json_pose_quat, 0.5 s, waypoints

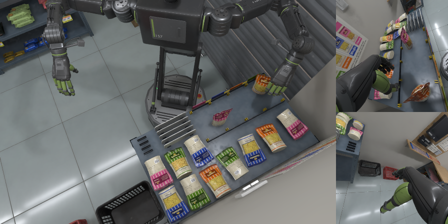R 400 -379 245, -1 1 -100, 98 19 -1, 96, tips 15 -12 123, 21 106 124, 4 106 125, -13 107 122, -28 104 102. L 203 511 180, -1 0 -100, -93 36 1, 46, tips 15 -17 124, 21 -77 126, 4 -77 125, -13 -78 122, -27 -79 109. Base. Camera 826 202 1170, -37 -12 -92, -22 97 -4
{"right": {"position": [0.400, -0.379, 0.245], "rotation": [0.005, -0.635, -0.772, 0.000], "gripper": 0.096, "thumb": [0.015, -0.012, 0.123], "index": [0.021, 0.106, 0.124], "middle": [0.004, 0.106, 0.125], "ring": [-0.013, 0.107, 0.122], "little": [-0.028, 0.104, 0.102]}, "left": {"position": [0.203, 0.511, 0.180], "rotation": [0.004, 0.566, -0.824, -0.001], "gripper": 0.046, "thumb": [0.015, -0.017, 0.124], "index": [0.021, -0.077, 0.126], "middle": [0.004, -0.077, 0.125], "ring": [-0.013, -0.078, 0.122], "little": [-0.027, -0.079, 0.109]}, "base": [0.000, 0.000, 0.000]}

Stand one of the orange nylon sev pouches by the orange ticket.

{"left": {"position": [0.140, 0.511, 0.165], "rotation": [0.002, 0.553, -0.833, -0.002], "gripper": 0.045, "thumb": [0.015, -0.016, 0.124], "ring": [-0.013, -0.077, 0.122], "little": [-0.027, -0.080, 0.109]}}
